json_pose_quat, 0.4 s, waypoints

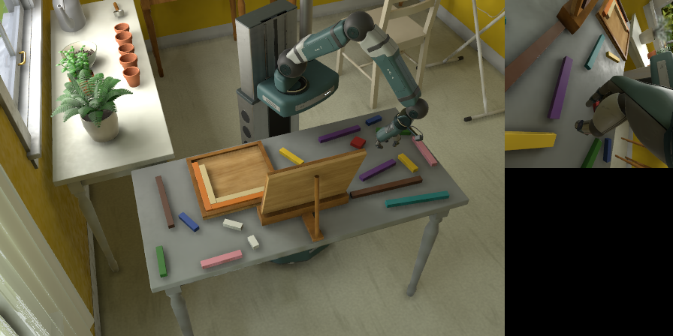R 456 154 851, -8 36 -93, -63 -74 -23, 21, tips 15 22 124, 15 72 125, 7 43 74. Base. Camera 1311 -1060 2216, -58 39 -72, 60 80 -5
{"arm": {"position": [0.456, 0.154, 0.851], "rotation": [0.158, -0.929, 0.321, 0.100], "gripper": 0.021, "thumb": [0.015, 0.022, 0.124], "index": [0.015, 0.072, 0.125], "middle": [0.007, 0.043, 0.074]}, "base": [0.000, 0.000, 0.000]}

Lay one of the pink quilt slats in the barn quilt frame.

{"arm": {"position": [0.516, 0.306, 0.824], "rotation": [0.110, -0.955, 0.242, 0.133], "middle": [0.007, 0.043, 0.073]}}
